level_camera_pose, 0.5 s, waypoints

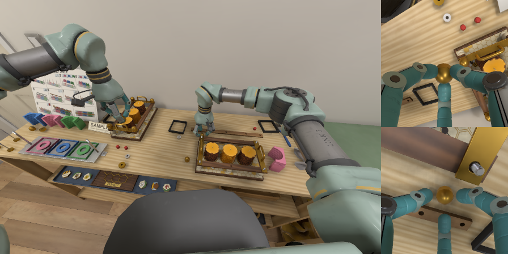R 64 509 463, 0 100 0, -96 0 29, 35, tips 0 -26 147, 22 13 146, -22 13 146. L -271 324 377, 1 100 0, -100 1 7, 18, tips 0 16 147, 15 -9 147, -14 -8 146. Base. Head -4 45. Camera 548, 0 71 70, 100 0 0
R516627366500600500404500529035t500500500i500500500m500500500 L432581344501600500400501507018t500500500i500500500m500500500 B500500500 E500500

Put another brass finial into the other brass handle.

R516631366500600500404500529035i499499500 L432581344499600500400499508004t501490496i489509494m508506496
